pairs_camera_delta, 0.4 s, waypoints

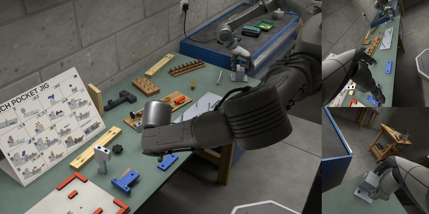R 427 -203 1794, 0 81 59, 99 7 -10, 53, tips 13 16 134, 25 85 135, 6 85 135, -11 43 72. L 4 125 1098, 0 81 59, 3 59 -81, 104, tips 9 10 133, 25 -112 135, 6 -113 135, -11 -113 131. Base. Camera 1806, 0 -81 -59

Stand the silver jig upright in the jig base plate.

R: position x=+0 y=+0 z=+0 rotation rx=+0.1 ry=+0.3 rz=+0.4 grip=-12 thumb thumb_x=+1 thumb_y=+6 thumb_z=+0 index index_x=+0 index_y=-7 index_z=+0 middle middle_x=+0 middle_y=-7 middle_z=+0 ring ring_x=+0 ring_y=+0 ring_z=+0 | L: position x=+0 y=+0 z=+0 | base forward=+0 left=+0 turn_left=+0.0
